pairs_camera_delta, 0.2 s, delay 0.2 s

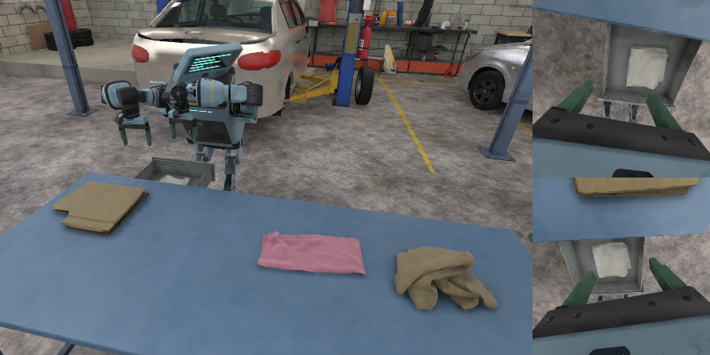R -560 -152 1404, -1 86 52, -100 -3 2, 94. L -370 -181 1463, -3 88 47, -96 -16 24, 95. Base. Camera 1588, 2 -86 -51

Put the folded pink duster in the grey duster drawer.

R: position x=+1 y=+0 z=+0 rotation rx=+0.0 ry=-0.1 rz=+0.0 | L: position x=+1 y=+0 z=-1 rotation rx=+0.0 ry=+0.0 rz=+0.1 | base forward=+2 left=+24 turn_left=-0.1
